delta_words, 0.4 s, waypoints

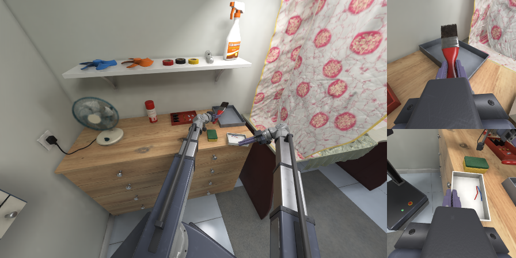R 297 598 562, -85 53 5, 4 -4 100, 2. L 181 551 808, 62 33 71, 78 -17 -60, 22. Camera 1489, 0 65 76, 100 0 0

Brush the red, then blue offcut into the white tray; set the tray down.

R right 11 down 13 away 64 tipnear 2 tipright 4 close 2 L right 64 down 3 away 57 tipaway 2 ccw 9 tipleft 3 close 21
